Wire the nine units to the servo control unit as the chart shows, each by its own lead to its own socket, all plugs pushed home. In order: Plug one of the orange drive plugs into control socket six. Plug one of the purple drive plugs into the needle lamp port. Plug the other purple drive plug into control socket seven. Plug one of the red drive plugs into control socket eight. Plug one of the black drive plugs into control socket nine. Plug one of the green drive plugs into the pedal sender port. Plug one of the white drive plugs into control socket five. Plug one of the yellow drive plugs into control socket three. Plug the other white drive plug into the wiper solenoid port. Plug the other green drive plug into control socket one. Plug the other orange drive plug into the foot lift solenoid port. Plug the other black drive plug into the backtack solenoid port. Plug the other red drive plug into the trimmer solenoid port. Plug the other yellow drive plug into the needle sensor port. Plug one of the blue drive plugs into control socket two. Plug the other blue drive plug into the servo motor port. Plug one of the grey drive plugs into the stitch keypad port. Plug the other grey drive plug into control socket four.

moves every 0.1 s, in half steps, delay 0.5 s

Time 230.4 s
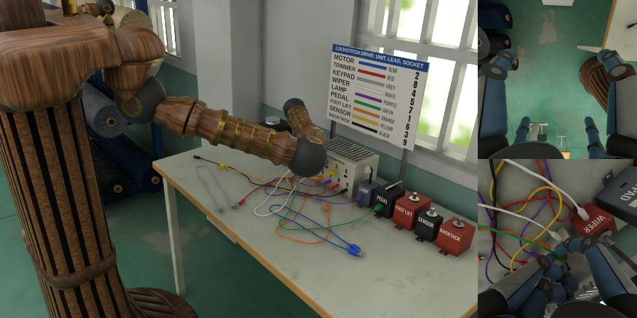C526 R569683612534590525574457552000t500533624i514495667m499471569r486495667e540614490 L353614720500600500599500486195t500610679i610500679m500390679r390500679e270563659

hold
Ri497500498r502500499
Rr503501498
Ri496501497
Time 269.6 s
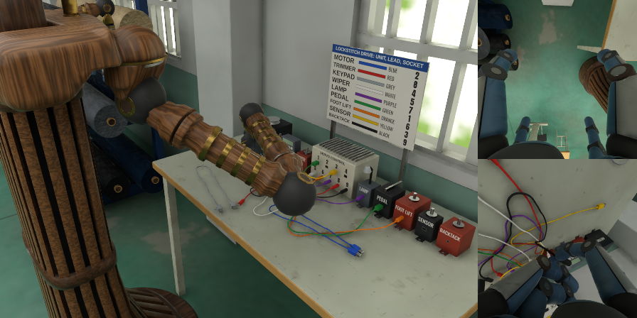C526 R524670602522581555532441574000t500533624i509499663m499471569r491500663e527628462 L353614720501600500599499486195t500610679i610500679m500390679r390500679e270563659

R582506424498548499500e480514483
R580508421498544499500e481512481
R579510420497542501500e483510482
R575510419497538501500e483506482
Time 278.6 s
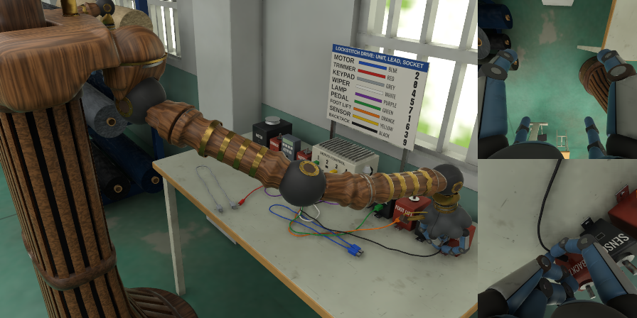C526 R649695498527594519576467556000t500533624i509488662m499471569r491489662e532613456 L353614719500600500599500486195t500610679i610500679m500390679r390500679e270563660

R484500484
R484500484
R487500487i486500489r514499489
R493500496502500501500
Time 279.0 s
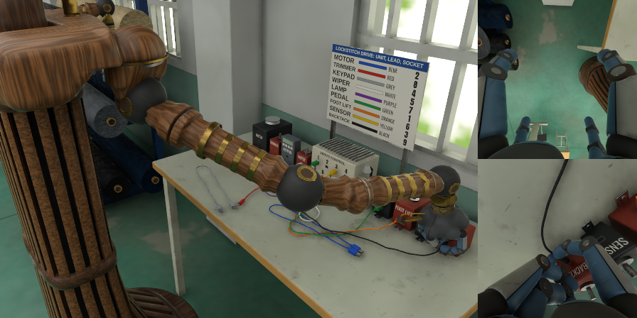C526 R647696497528594520576466556000t500533625i509496663m499471569r491497663e529614452 L353614720500600500599500486195t500610679i610500679m500390679r390500679e270563659

hold
hold
hold
hold
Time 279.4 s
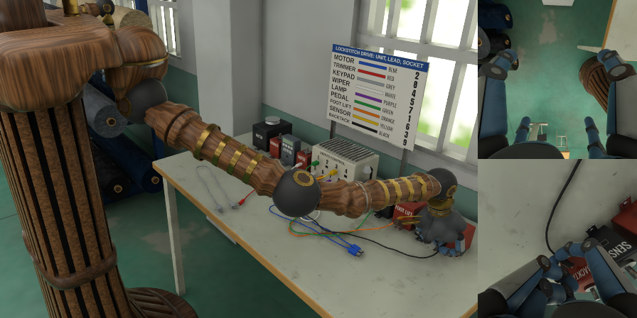C526 R644696493528594520576466556000t500533624i509498663m499471569r491500663e527615447 L353614719500600500599500486195t500610679i610500679m500390679r390500679e270563659

R494502498500502500500
R492506499500504500500
R489508501500504500500
R492506499500504500500
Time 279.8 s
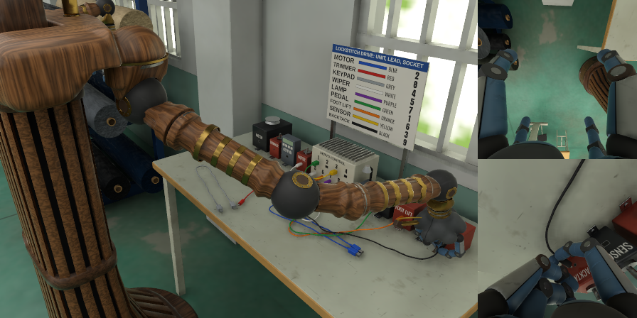C526 R644696494528594520576466556000t500533624i509498663m499471569r491499663e527615447 L354614720500600500599500486195t500610679i610500679m500390679r390500679e270563659

R494502498
hold
R498498499
hold
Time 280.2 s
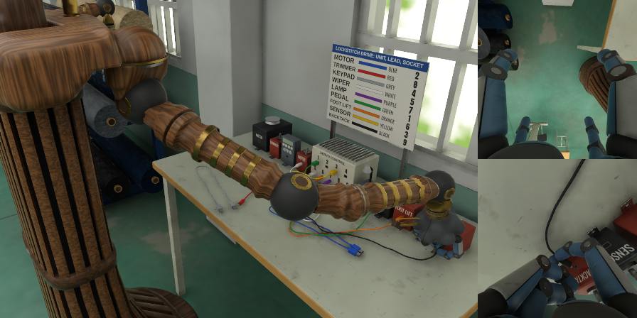C526 R643698494528594519577466554000t500533625i509498663m499471569r491499663e526617446 L353614720500600500599500486195t500610679i610500679m500390679r390500679e270563659

hold
R502498501
R505498504
R506498506
R508498507501502498500
R510498508
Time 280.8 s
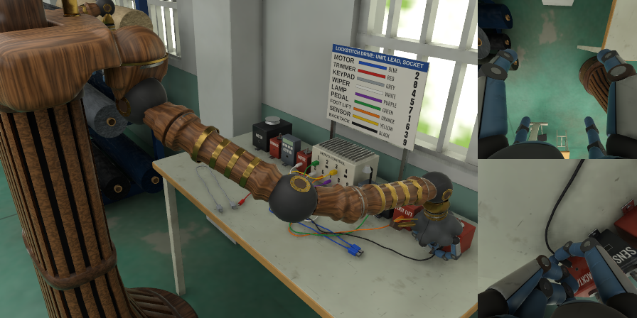C526 R643698494528594519578466553000t500533624i509498663m499471569r491499663e525617446 L353614720500600500599500486195t500610679i610500679m500390679r390500679e270563659

R508498507
R508498507
R507498504
R505498504
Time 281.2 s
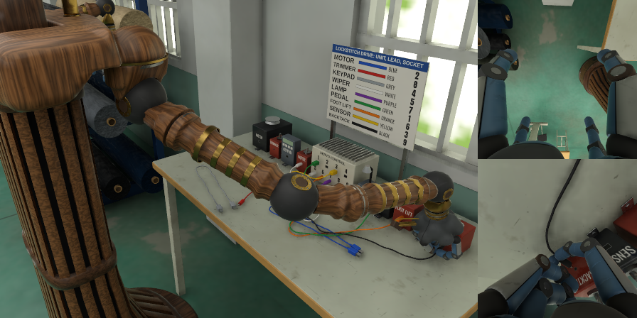C526 R644698495528594519578466553000t500533625i509498663m499471569r491499663e526617448 L353614720500600500599500486195t500610679i610500679m500390679r390500679e270563659

R505496504
hold
hold
hold
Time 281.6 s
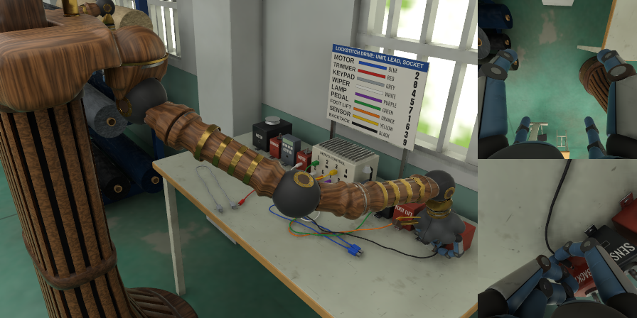C526 R646698496529594519578465552000t500533624i509498663m499471569r491499663e528616451 L353614720500600500599500486195t500610679i610500679m500390679r390500679e270563659

R501494503
R503492503
R504490506
R506488506
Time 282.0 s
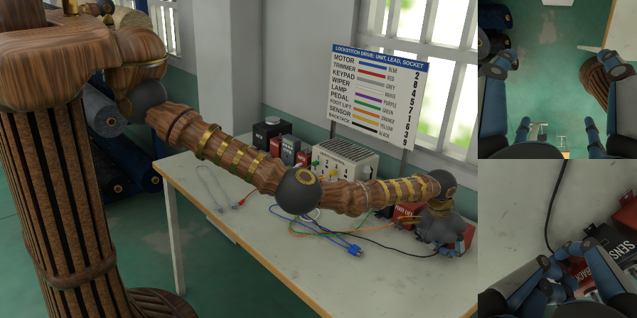C526 R647698497529594519578466552000t500533624i509497663m499471569r491498663e529616452 L354614720500600500599500486195t500610679i610500679m500390679r390500679e270563659

R506488506
R508488509500498500500
R507488511
R509488511
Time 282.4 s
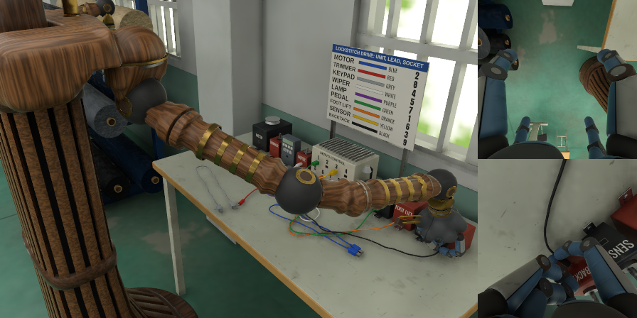C526 R648698497529594519578466552000t500533625i509495663m499471569r491496663e529616452 L354614719500600500599500486195t500610679i610500679m500390679r390500679e270563659

R511490512i486508489r514506489
R510490514
R512488514501498498500
R513488517i486509489
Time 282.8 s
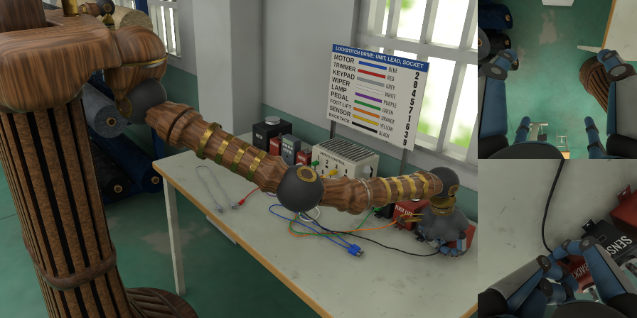C526 R649696497528594519578466553000t500533624i509492663m499471569r491494663e530615454 L354614719500600500599500486195t500610679i610500679m500390679r390500679e270563660

hold
hold
hold
R503492509504498495500
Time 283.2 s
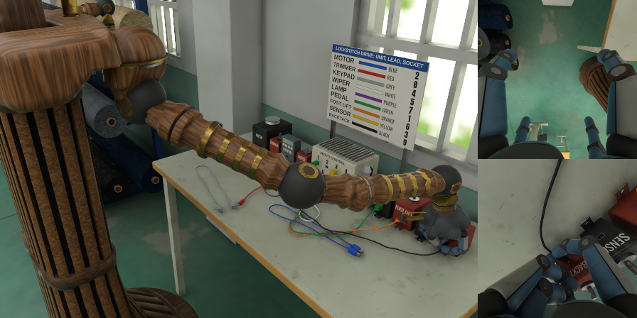C526 R650696498528594519578467553000t500533625i509490663m499471569r491491663e531614456 L354614719500600500599500486195t500610679i610500679m500390679r390500679e270563660

R496494507504498493500e488504479
R492496504505500491500e486506472
R489496501507500492500
R487496500506498494500
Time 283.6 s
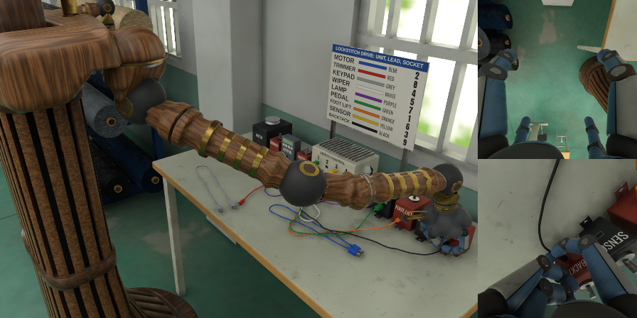C526 R650695498527594519578467553000t500533624i510488663m499471569r491489662e532613456 L354614719500600500599500486195t500610679i610500679m500390679r390500679e270563660

R487496500504498493500
R496496501
R503494505
R506492506
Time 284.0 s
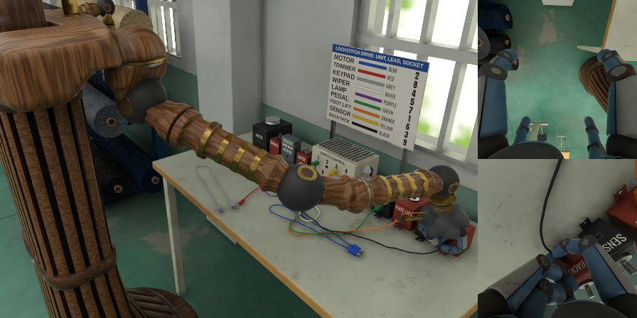C526 R649695498531593521576462553000t500533625i510492663m499471569r490492663e528615450 L353614719500600500599500486195t500610679i610500679m500390679r390500679e270563659

R508492507
R510492509
R511492510
R511492510
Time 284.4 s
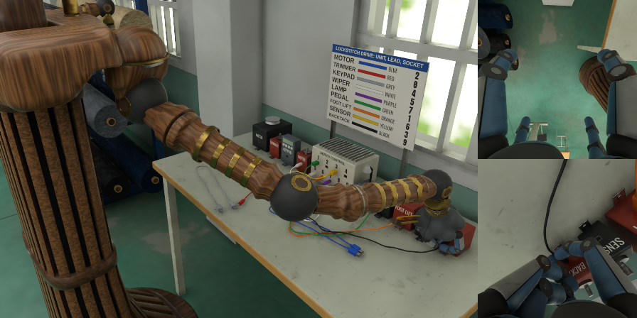C526 R648695498534591523575459553000t500533625i509496663m499471569r490496664e526617448 L353614719500600500599500486195t500610679i610500679m500390679r390500679e270563659

R513490511
R515490513
R511492512
hold
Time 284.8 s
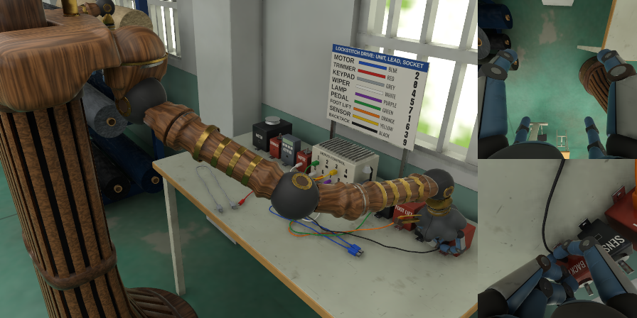C526 R649695498534591523575459552000t500533624i510493663m499471569r490493663e527616449 L353614719500600500599500486195t500610679i610500679m500390679r390500679e270563660

R510494509
hold
hold
R504496506502500501500
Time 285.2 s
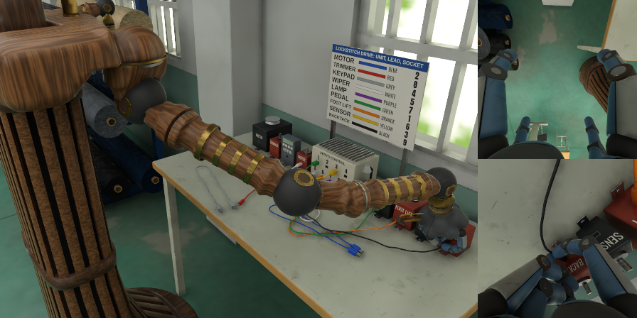C526 R650695499534591523575459553000t500533625i510490663m499471569r490491663e528616451 L353614719500600500599500486195t500610679i610500679m500390679r390500679e270563660

R501496503499500502500i491506494r509506494
R497498501497500501500
R496500499497500501500
R493500496499500504500
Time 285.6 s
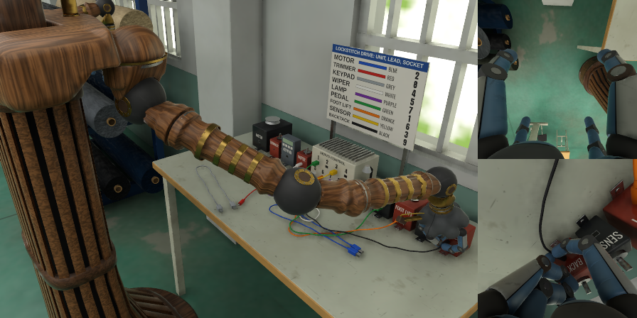C526 R650694499534591523575459553000t500533624i510489663m499471569r491490663e529616451 L353614719500600500599500486195t500610679i610500679m500390679r390500679e270563660

R491502495499500504500
R489502494497500503500
R488502492496500505500
hold
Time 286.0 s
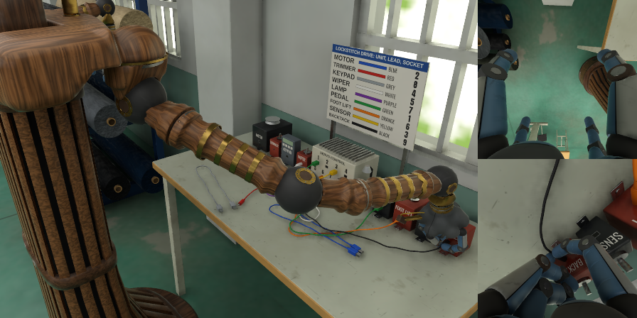C526 R650695499532592521576462553000t500533625i510491663m499471569r490491663e529615452 L353614720500600500599500486195t500610679i610500679m500390679r390500679e270563659

hold
hold
Ri495499496r506499496
hold
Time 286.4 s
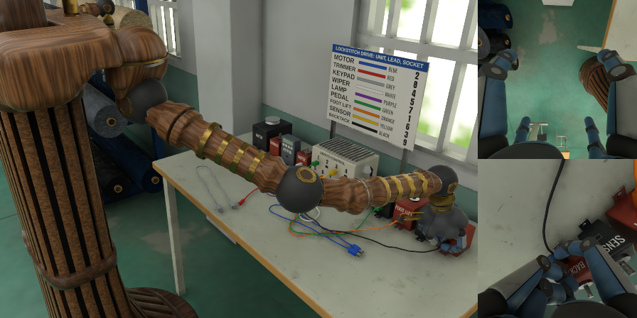C526 R648695498529594519577465554000t500533624i510497664m499471569r490497664e530615452 L353614720500600500599500486195t500610679i610500679m500390679r390500679e270563659

hold
hold
hold
Ri504500503r496500503
Ri502501500r498501500
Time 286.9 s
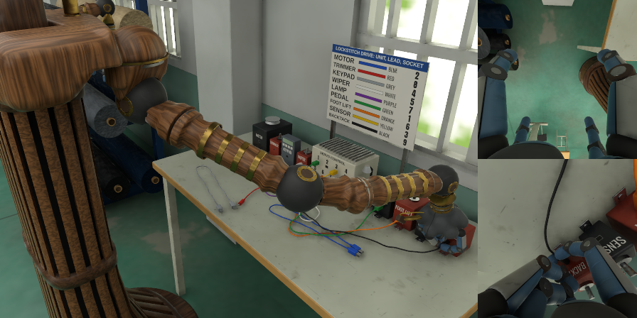C526 R648695498528594519577466554000t500533624i510497664m499471569r491497664e529614452 L353614720500600500599500486195t500610679i610500679m500390679r390500679e270563659

Ri502502500r498502500
Ri502503500r498502500
Ri502501500r498501500
Ri503500501r497500501
Ri504499503r496500503
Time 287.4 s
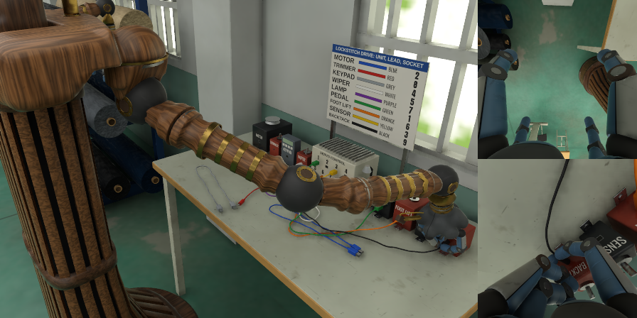C526 R648695497528594519577466554000t500533625i511497665m499471569r489497665e529614452 L353614720500600500599500486195t500610679i610500679m500390679r390500679e270563659

Ri504500503
Ri504501502r496501503
Ri504501502r496501502
Ri504501502r496501502
Ri504500502r496500502
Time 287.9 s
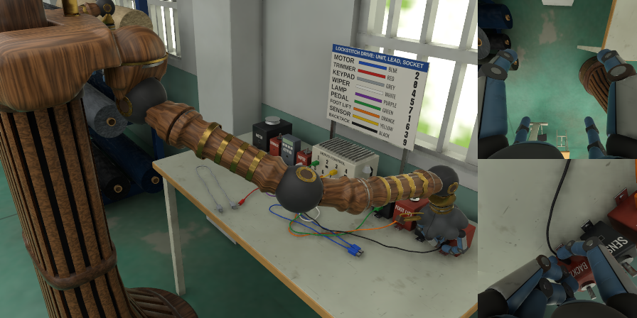C526 R648696497528594519577466554000t500533625i515499665m499471569r486499665e529615452 L354614720500600500599500486195t500610679i610500679m500390679r390500679e270563659

R496496499i505500503r495500503
R491486495i505500503r495500503
R482470490i505500503r495500503
R464444488500490500500i504500502r495500503e480482451
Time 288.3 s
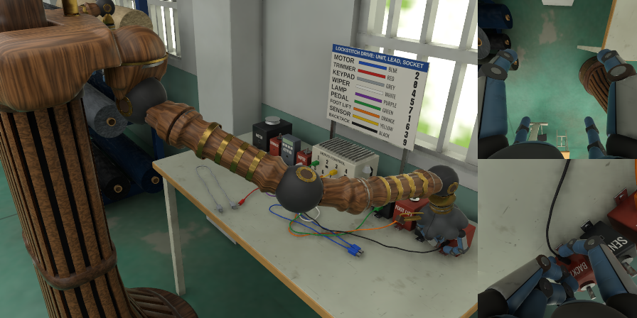C526 R648696497528594519577466554000t500533624i519500668m499471569r482500668e529615452 L353614720500600500599500486195t500610679i610500679m500390679r390500679e270563659

R444424492502478501500i504500502r495500502e474476437
R434424508502464501500r495500502e474478443
R433438524502452501500r496500502e483482463
R436454536502448501500i501500501e488488477
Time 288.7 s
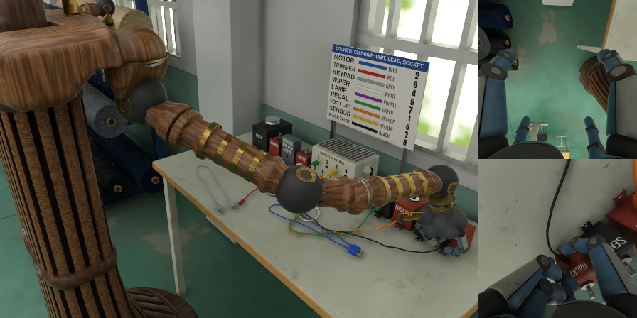C526 R646693496528594519577466554000t500533625i525500671m499471569r476500672e528614448 L354614720500600500599500486195t500610679i610500679m500390679r390500679e270563659

R437466538501448503500i501500501e492490485
R434480542501446503500i501500501r499500501
R432486541501446503500i501500501r499500501
R429492542503446503500i501500501r499500501
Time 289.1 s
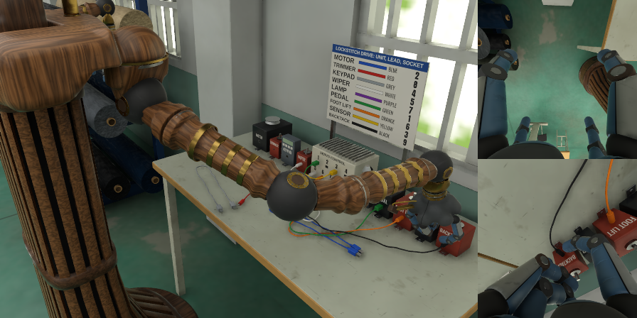C526 R633678498524594526561465571000t500533625i528500673m499471569r471500674e522610436 L353614719500600500599500486195t500610679i610500679m500390679r390500679e270563659

R429498544504446501500i501500501r499500501e499504502
R431500545502448501500i501500501r499500501
R431498545501448503500i501500501r499500501
R431498545501446503500i501500501r499500501
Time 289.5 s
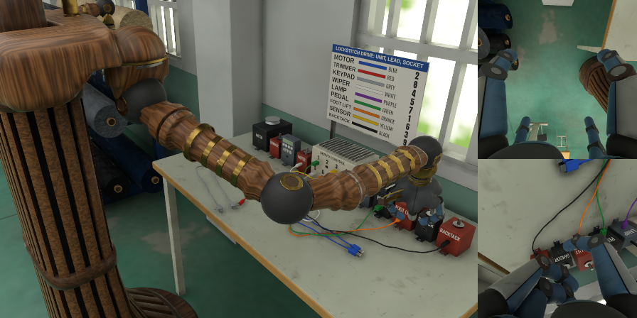C526 R618673507512594533530465589000t500533625i529500674m499471569r469500676e519609432 L354614720500600500599500486195t500610679i610500679m500390679r390500679e270563660

R431500545501446503500i501500501r499500501e512500514
R429500544501448503500i501500501r499500501e514496515
R429498544501448503500i501500501r499500501e515498520
R431498545501448503500i501500501r499500501e517500525
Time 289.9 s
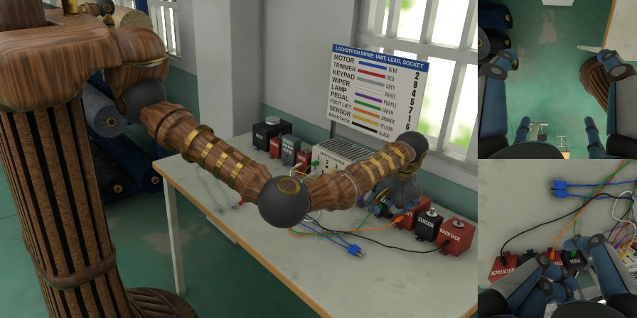C526 R603672517498593536494464593000t500533625i531500675m499471569r468500677e519610432 L353614720500600500599500486195t500610679i610500679m500390679r390500679e270563659

R431500545501448503500i501500501r499500501e519500527
R431498545501448503500i501500501e522498530
R431498545501448503500i501500501e523496533
R429500544501448503500i501500501e524496535
